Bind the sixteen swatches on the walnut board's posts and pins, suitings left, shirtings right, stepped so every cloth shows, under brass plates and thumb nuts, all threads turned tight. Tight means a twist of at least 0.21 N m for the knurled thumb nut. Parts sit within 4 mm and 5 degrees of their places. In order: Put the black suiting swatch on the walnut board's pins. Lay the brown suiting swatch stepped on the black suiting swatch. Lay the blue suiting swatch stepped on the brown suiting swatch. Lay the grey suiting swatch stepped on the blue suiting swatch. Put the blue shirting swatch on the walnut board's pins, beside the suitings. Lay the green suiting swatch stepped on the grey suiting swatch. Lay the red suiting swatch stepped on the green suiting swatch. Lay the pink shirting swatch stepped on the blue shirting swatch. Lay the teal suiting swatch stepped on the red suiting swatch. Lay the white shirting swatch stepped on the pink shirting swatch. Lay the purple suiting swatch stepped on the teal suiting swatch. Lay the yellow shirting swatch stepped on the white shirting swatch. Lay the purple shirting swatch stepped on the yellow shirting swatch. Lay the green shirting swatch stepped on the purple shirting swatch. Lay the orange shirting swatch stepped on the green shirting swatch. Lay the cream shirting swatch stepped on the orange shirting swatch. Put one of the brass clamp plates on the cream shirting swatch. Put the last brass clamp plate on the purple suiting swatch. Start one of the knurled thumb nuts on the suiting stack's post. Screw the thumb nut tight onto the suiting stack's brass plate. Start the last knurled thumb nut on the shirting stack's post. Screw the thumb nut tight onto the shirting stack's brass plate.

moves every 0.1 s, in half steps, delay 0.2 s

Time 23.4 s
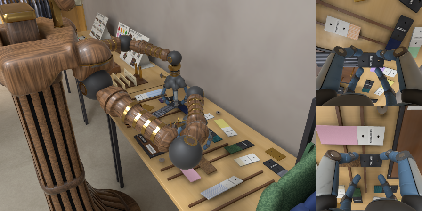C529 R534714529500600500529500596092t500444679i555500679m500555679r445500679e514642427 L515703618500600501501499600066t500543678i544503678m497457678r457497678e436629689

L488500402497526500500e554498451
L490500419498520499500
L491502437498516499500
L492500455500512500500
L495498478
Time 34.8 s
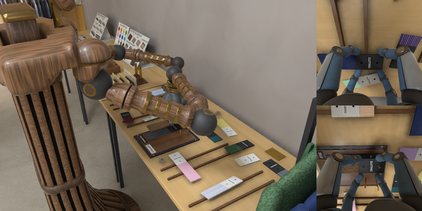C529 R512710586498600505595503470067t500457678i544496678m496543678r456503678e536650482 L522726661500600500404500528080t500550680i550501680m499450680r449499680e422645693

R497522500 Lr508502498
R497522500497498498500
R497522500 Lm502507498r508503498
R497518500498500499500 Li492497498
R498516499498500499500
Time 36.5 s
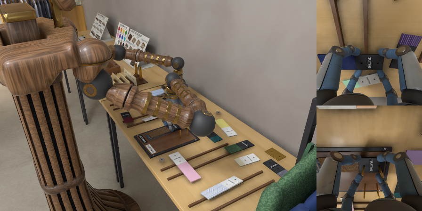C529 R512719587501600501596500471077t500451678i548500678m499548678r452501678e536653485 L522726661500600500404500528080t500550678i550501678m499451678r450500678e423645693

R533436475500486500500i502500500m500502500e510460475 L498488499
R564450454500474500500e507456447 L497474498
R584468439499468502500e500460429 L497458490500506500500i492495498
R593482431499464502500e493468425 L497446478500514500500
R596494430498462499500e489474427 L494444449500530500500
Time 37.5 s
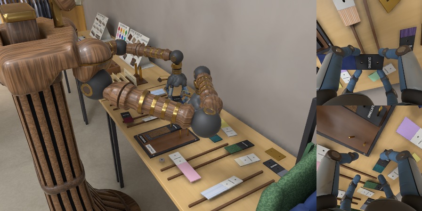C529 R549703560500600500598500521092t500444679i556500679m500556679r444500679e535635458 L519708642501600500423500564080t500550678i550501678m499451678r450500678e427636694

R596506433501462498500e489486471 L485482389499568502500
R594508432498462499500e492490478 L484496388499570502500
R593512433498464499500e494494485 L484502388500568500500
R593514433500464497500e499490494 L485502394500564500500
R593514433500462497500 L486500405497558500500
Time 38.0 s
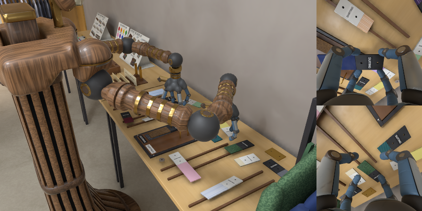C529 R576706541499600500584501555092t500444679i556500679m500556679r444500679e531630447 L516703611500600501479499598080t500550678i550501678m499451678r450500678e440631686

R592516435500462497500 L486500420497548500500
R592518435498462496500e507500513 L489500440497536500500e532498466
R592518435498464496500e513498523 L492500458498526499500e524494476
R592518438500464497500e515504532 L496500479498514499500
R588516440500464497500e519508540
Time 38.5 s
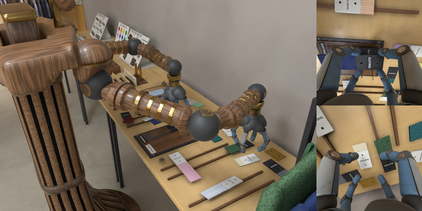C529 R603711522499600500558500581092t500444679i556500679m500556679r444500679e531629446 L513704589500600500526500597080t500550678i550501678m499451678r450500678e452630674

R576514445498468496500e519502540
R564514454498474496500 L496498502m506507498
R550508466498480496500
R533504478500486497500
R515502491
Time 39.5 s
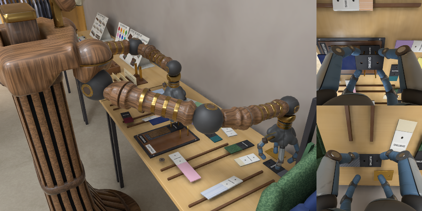C529 R629717503500600500527500596092t500444679i556500679m500556679r444500679e536630457 L513704587500600500529500596080t500550678i550501678m499451678r450500678e453629673

hold
R496496502
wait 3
R496512502 L497512500501498498500
R496526502 L499524502
R496534502 L499522502501498498500
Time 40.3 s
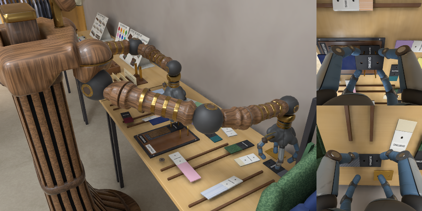C529 R629717504500600499527501596092t500444679i556500679m500556679r444500679e536630457 L513704587500600500529500596080t500550678i550501678m499451678r450500678e453630673

R497532500 L499512502
R496526502 L497508500
R496516502 L497506500
R497506500501500498500 L496506502
L496506502i493494498m506507498r508505497
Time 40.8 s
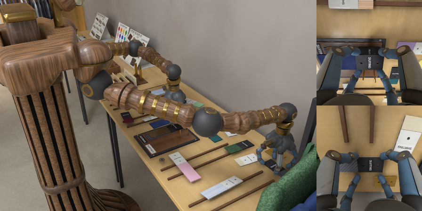C529 R629725504500600499527501596092t500444679i556500679m500556679r444500679e535635459 L513709587501600501528499596080t500550678i550501678m499451678r450500678e453632673

L497504500
hold
hold
Rt500500499r500499500
L497498500
hold
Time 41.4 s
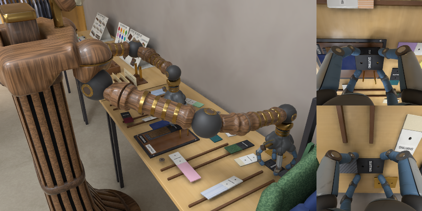C529 R629726504500600500527500596091t500445678i556500679m500555679r444500679e535635459 L513710587501600501528499596080t500550678i550500678m500451678r450500678e453633673

hold
Rt500502500i498500500m500498500r503500500 L498502499505502504500
Rt500507500i492500500m500492500r508500500 L500506497508502509500
Rt500511500i488500500m500488500r512500500 L500512497508502506500
Rt500510500i489500500r510500500 L498516499
Rt500500499i498500499m500498499r502500499 L497520500498500499500
Rt500501499i496500498m500496498r504500498 L497522500496500499500
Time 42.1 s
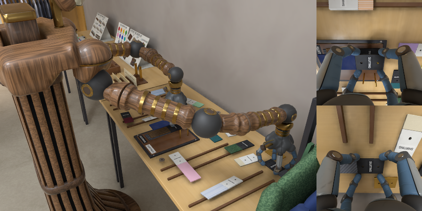C529 R629726504500600500527500596083t500449678i552500679m500551679r449500679e535635459 L513712587497600505529496596080t500550678i550501678m500451678r450500678e456633669

L497524500496500499500
Rt500505499i493500498m501493498r508500498 L497524500497500498500e492514504
Rt500506499i492501498m501492498r508500498 L497522500495500496500e492514504
Rt500507499i492501498m501491498r509499498 L497520500e492516504
Rt500505499i492501498 L497516500497500498500e496510502
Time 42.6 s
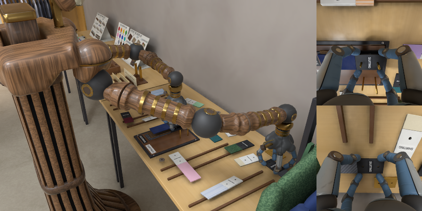C529 R629726504500600500527500596075t500452678i547499678m499547678r454501678e535635459 L513718587498600503529498596080t500550678i550501678m500451678r450500678e454637670

L497510500e497508500
L497504500e498506499
hold
hold
hold
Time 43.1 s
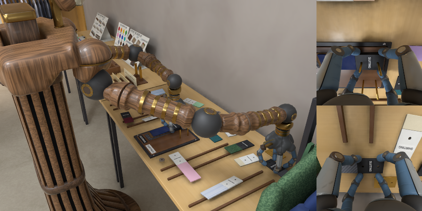C529 R629726504500600500527500596070t500456678i546498678m498545678r456502678e535635460 L513723587500600501529499596080t500550678i550501678m500451678r450500678e453639671

R496488499 Lt500497499i496497499m503503499r504503499
R493476502500502500500e505486504 Lt500501500i499500500m500501500r501500500
R475464516500508500500e500482490 Li501500500m500499500r499500500
R454460532500516500500e495484478 L497498500t500502500i502499500m500498500r498500500
R430460547500526500500e491488470 Lt500502500i502499500m501497500r497501500
R415460560502532501500e491492473 L497496500t500503500i503499500m501497500r497501500
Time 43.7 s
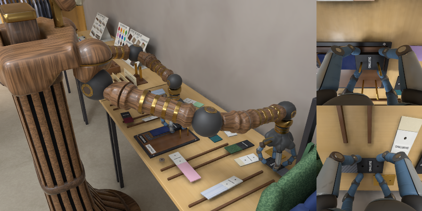C529 R627722505500600500530500595069t500455678i545497678m498544678r457502678e535632457 L513723587499600501529499596082t500552678i551502679m499450678r449500678e453639671

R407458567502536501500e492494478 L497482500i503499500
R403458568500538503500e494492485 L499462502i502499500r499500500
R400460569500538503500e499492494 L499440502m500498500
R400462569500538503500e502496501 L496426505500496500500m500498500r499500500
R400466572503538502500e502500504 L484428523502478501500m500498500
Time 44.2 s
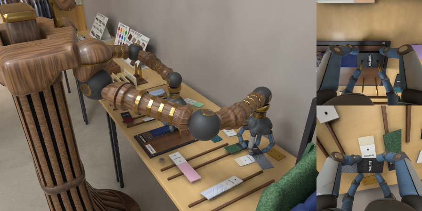C529 R604712521501600499557500582069t500455678i545497678m498544678r457502678e531629447 L513719587500600501529499596088t500555679i555501679m500447678r446501678e453637671

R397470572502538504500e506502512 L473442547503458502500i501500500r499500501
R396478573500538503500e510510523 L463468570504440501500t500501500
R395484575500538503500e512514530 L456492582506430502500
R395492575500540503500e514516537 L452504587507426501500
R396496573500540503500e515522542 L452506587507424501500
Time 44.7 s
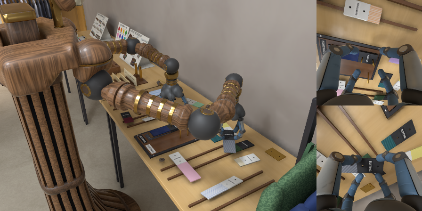C529 R580704539501600500581499558069t500455678i545497678m498544678r457502678e531628447 L509703594499600502506498600091t500555679i555500679m500445678r445500678e447630679

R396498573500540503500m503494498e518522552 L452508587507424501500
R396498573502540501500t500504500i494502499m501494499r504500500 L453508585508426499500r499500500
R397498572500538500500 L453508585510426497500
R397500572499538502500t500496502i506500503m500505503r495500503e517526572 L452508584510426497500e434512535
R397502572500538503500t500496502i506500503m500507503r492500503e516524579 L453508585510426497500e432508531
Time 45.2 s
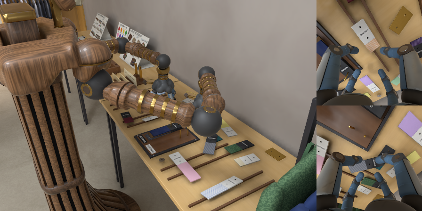C529 R549703561501600500598499519058t500460677i538500676m500537676r463500676e535633458 L495704621496600507433492574092t500556679i556500679m500445678r445500679e428633693

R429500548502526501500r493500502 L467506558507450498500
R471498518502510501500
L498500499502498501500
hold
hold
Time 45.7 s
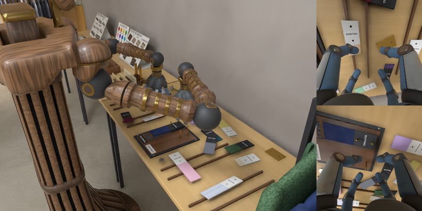C529 R528703576501600500600499493065t500457679i542500678m500542679r458500679e538638472 L486706639494599511405491530092t500556679i556500679m500445678r444501679e413636701

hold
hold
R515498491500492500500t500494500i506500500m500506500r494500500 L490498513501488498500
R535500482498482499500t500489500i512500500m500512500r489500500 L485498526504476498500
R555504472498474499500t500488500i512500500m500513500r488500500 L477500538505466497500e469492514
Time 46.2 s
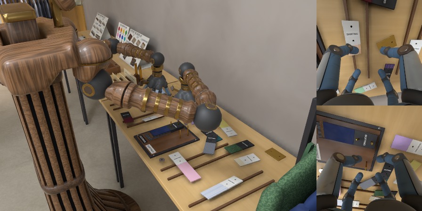C529 R528703576500600500600500493065t500457679i542500679m500542679r458500679e538638472 L486706638494599511405491530092t500556679i556500679m500445678r444501679e414636700

R570508466498466499500 L472500549507456495500e463464521
R583512459498460499500m500504500 L465498561507446495500e451470523
R592518455498458499500 L460500570509440495500e441494520
R581526462498462499500i501500500r499500500 L458502576511436493500e438508514
R565532470498468499500 L458504579512434491500e434512512
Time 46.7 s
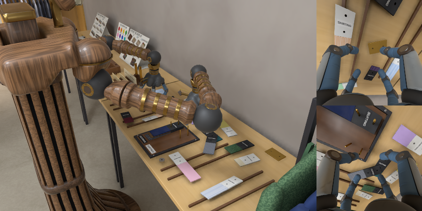C529 R546705568500600499598500521092t500444679i555500679m500555679r445500679e537634465 L480707650493599514400494492092t500556679i556500679m500445678r444501679e403631705

R545532479498476499500 L456510578512434491500e434516509
R528526484498486499500 L458514576512434491500e440494511
R512514491500494497500 L459518575513436490500e447476512
L460518570513438490500e449494506
L465516561510446490500e454514500
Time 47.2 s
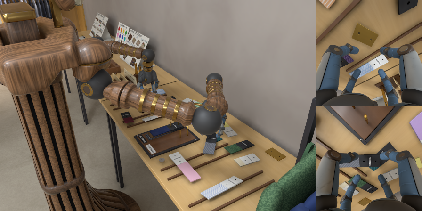C529 R562713560500600497589501546092t500444679i556500679m500556679r444500679e536634461 L469709672490598518425505434092t500556679i556500679m500445678r444501679e384633709

L469516552509456492500e464518497
L478512541508468493500e477512497
L485508526505476497500
L491502511504488498500
L498498503
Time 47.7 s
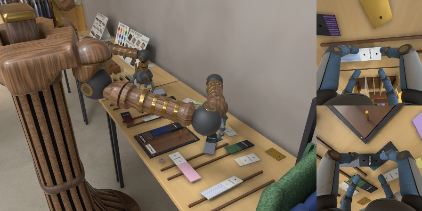C529 R563714560501600497588500547092t500444679i556500679m500556679r444500679e536634461 L460714689488597522465517408092t500556679i556500679m500445678r444501679e371634710

L498498499
L498498499500500500500
hold
hold
hold
hold
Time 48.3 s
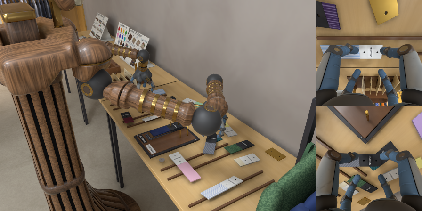C529 R563714560501600497588500547092t500444679i556500679m500556679r444500679e536634461 L459714691488597523470518406092t500556679i556500679m500445678r444501679e370635710

hold
R501500496 L500498497
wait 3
R497514498
R498530496498498499500
R500536497
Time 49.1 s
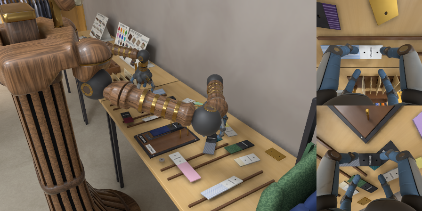C529 R563714559501600497588500547092t500444679i556500679m500556679r444500679e536634460 L459714691488597523470518406092t500556679i556500679m500445678r444501679e370635710

R498534499
R498528499e499512507
R498520499
R498510499
hold
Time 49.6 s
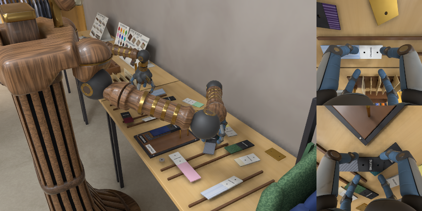C529 R563723559502600497588500548092t500444679i556500679m500556679r444500679e535639461 L459714691488597523470518406092t500556679i556500679m500445678r444501679e370635710

hold
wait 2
Rt500506500i495500500m500495500r506500500
Rt500511500i490500500m500489500r511500500
Rt500512500i489500500m500488500r512500500
Rt500502499i498500499m500497499r503500499
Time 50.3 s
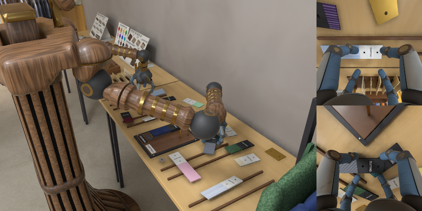C529 R563725559502600497588500548090t500445679i555500679m500555679r445500679e535639461 L459714691488597523470518406092t500556679i556500679m500445678r444501679e370635710

Rt500503498i497500499m500495498r505499498
Rt500503498m501495498
Rt500506499i494500499m501493499r507499499
Rr506500499
hold
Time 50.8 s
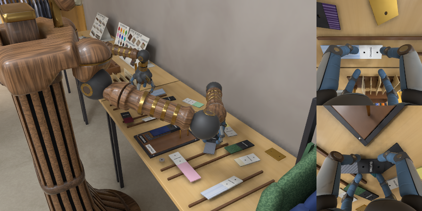C529 R563724559502600496588500548075t500452678i547499678m499547678r453501678e535639461 L459714691488597523470518406092t500556679i556500679m500445678r444501679e370635710

Rt500505499i495501499m501493498r507499498
Rt500506498i494501498m501492497r508499497
Rt500506498i492501498m501491497r509499497
hold
R497496498
R497486498i493502498
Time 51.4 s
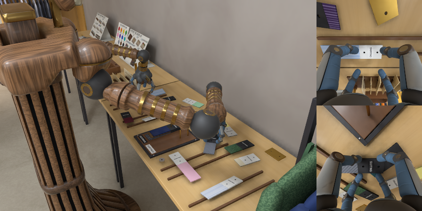C529 R563724559502600496588500548069t500456678i545498678m498545678r455502678e535639461 L459714691488597523470518406092t500556679i556500679m500445678r444501679e370635710

R493472502500502500500 L500498497
R481458508500508500500
R464448517503516500500e507484511
R448440528503522500500e509482515
R434436535500528500500e512486527
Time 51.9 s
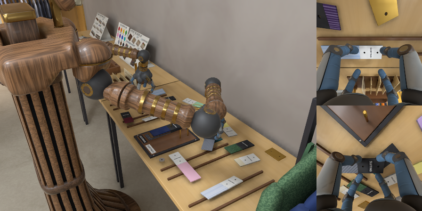C529 R560717561502600497590500544068t500456678i545497678m498544678r456502678e535637461 L459714690488597523470518406092t500556679i556500679m500445678r444501679e370635710

R425434540502534501500e513488536
R416444546502536501500e513494541
R409460548502540501500e513502551
R405478550502542501500
R406494551502540501500
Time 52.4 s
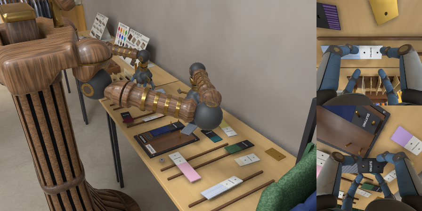C529 R540701572502600498599498514068t500456678i545497678m498544678r456502678e538633467 L459714691488597523470518406092t500556679i556500679m500445678r444501679e370635710

R413508546503538502500
R426516539503532502500e500528551
R443516527500524503500
R457516519500518503500
R473512512502512501500
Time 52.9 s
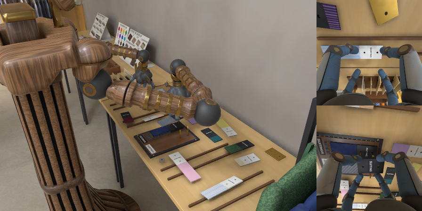C529 R517702585501600500598499478068t500456678i545497678m498544678r456502678e540639482 L459714691488597523470518406092t500556679i556500679m500445678r444501679e370635710

hold
hold
hold
hold
hold
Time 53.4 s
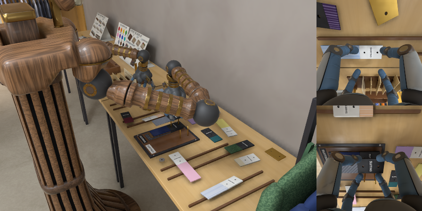C529 R513704587500600500596500471068t500456678i545497678m498544678r456502678e539643487 L459714691488597523470518406092t500556679i556500679m500445678r444501679e370635710

R497504498 L500514497i499500500m500501500r502499500
R494508495 L501528496502498501500t500496499i494500499m500505499r506499499
R497508495 L502534494t500498500i498500500m500501500r502500500
R500508497 L501534496502500501500i497500500m500502500r503500500
R500508497 L498528496t500496500i494500499m500506499r507500499
R500506497 L498518496t500500501i499500500m500501500r501500500e507506498
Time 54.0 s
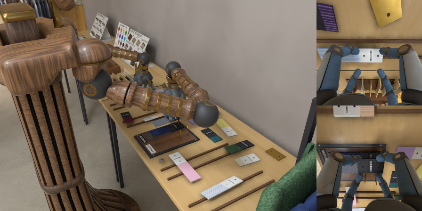C529 R512705587500600500596500471068t500456678i545497678m498544678r456502678e539644487 L460720690487596523471519406086t500554678i552500678m500447678r448500678e371638709

R500506497 L500508497i502500501m500498501r498500501
R498506499 L498502499r496500501
hold
hold
R500498497 Lt500503501i503500501
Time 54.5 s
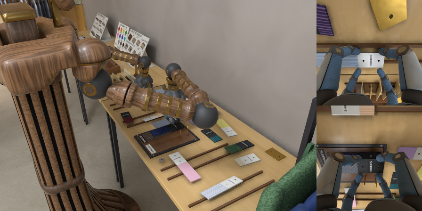C529 R512708587500600500596500471068t500456678i545497678m498544678r456502678e539645486 L459724690487596523471519406084t500551679i551500679m500447679r448500679e372640708

L500502497i504499501
Lt500504501
Li505499501
hold
Lt500505501i505500501
R498500499502500501500 Lt500500501i500500501m500503500r504500500
R500504497505502504500 Lt500496501i496500501m500509500r506500500
R501506496509502505500 Lt500496500i496500500m500506500
R501512496508500503500 Lt500495500i495501500m500505500r506500500
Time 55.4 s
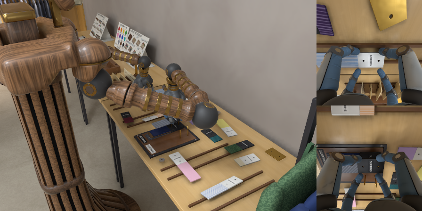C529 R512708587500600500596500471068t500456678i545497678m498544678r456502678e538645486 L459724690487596523470518406085t500552679i552500679m500447679r447500679e372640708

R498516496 Lt500494500i494501500m500505500r505500500
R498518499498500499500
R498520499e501500508 Lt500499499i497500499m500503499r504500499
R498520499497500498500 Lt500497498i493500497m500507497r508500497
R498520499497500498500 Lt500495497i489500496m500510496r512500496
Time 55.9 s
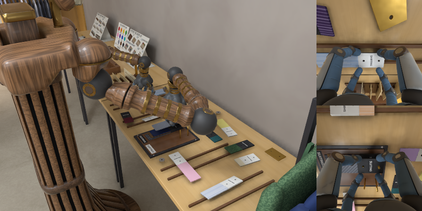C529 R512712587498600504596504471068t500456678i545497678m497544678r456503678e537649482 L460724690487596523471519406071t500545679i547500679m500454679r454500680e372640708

R498518499496500499500
R498516499496500499500
R498512499
R498508499498500499500
R498504499
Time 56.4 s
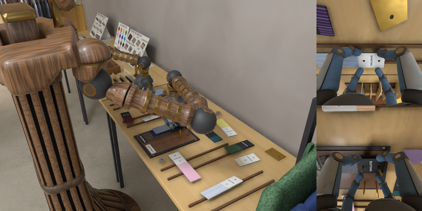C529 R512718587499600500596501471068t500456678i545497678m497544678r456503678e537650485 L460724690487596524471519406068t500544678i547501679m498457678r457497679e372640708

hold
hold
Rt500503499i495503498m503495498r505497498 L498490499
R498498499t500497500i501503500m503502500r498497500 L499476494500502500500
R498484499t500490501i509503501m503509501r491497501 L509464479498514503500
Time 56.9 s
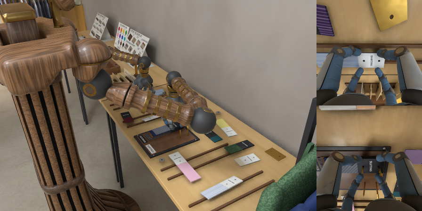C529 R512719587499600500596501471068t500456678i545497678m497544678r456503678e537650486 L460724690487596524471519406067t500544678i547501679m497457678r457497679e372640708

R500466497501498498500t500488501i511503501m503512501r488497501 L518460461495526506500e536474506
R505446494500494500500i510501501m501511501r489499501 L531458438491542508500e559470503
R513434490500486500500m500506501r494500501 L540456420490554510500e570468502
R538448481500464500500i502500500 L546454409489562511500e584466497
R561468471500442503500 L548454403487566510500e585470493
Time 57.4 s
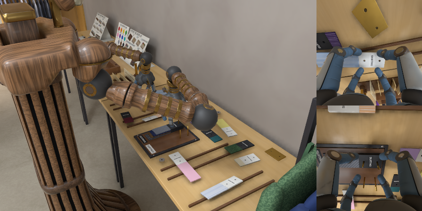C529 R513710586500600500597500474091t500445679i555500679m500555679r445500678e538647486 L465715680488597522447512416066t500544678i546502678m497458678r457497678e378635709

R570482466499432504500 L548454403487566510500e587474487
R570490466500430503500 L547454405487564510500e588474483
R570496469502430501500m500499500r501500500 L547456408488564509500
R569498468500432500500 L546460406488566509500
R568498469499432502500e500476477 L546468406488566509500
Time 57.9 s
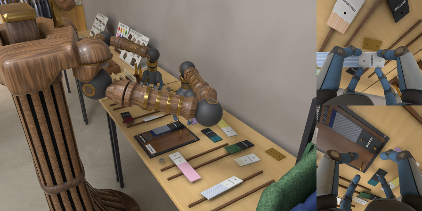C529 R530703579498600499595502532093t500444679i556500679m500556679r444500679e540635476 L478702653491598517407498464066t500544678i546502678m497458678r457497678e401625707

R568500469500430503500e500474480 L547476408488566506500
R569502468502430501500e499478482 L546486406488566506500
R569502468502432501500e498486483 L547496405489566504500
R568504469502432501500e499488489 L547504405489568504500
R568506469502430501500e499488489 L546508406489568504500
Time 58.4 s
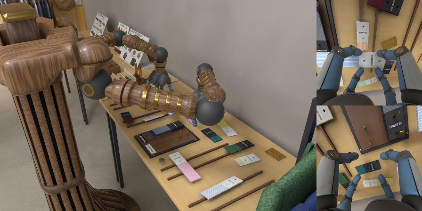C529 R548703571496600498559504580092t500444679i556500679m500556679r444500679e539629468 L491696630493599513403490522066t500544678i546502678m497458678r457497678e425622697

R568508469502430501500e499494494 L546510406490568503500
R566510471503430502500e502494501 L545512408490568500500
R566512471503432502500 L545512408490568500500
R566514471502432501500 L545512408491568498500e562510434
R566516471502430501500 L545512408491566498500e559506432
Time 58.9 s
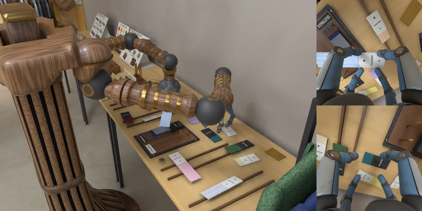C529 R570706561494600497489502599092t500444679i556500679m500556679r444500679e539626465 L506699600495600507444492582066t500544678i546502678m497458678r457497678e447623681

R566516471504430501500 L546512409491566498500e554508431
R566516471504432501500 L543512414492564497500e548504436
R566516471503432502500 L537510424494556495500
R562514473503434502500 L530506440495546496500
R557514476504442501500e504502524 L522504453495534496500
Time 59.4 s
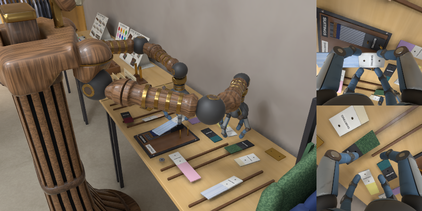C529 R589712552492600496429497571092t500444679i556500679m500556679r444500679e539626466 L519703574498600502504498600066t500544678i546502678m497458678r457497678e463624662

R546512480503450500500 L513504467497524498500
R535506484501462498500 L507502485497512498500
R523504490501474498500
R510500497501486498500
R500498500
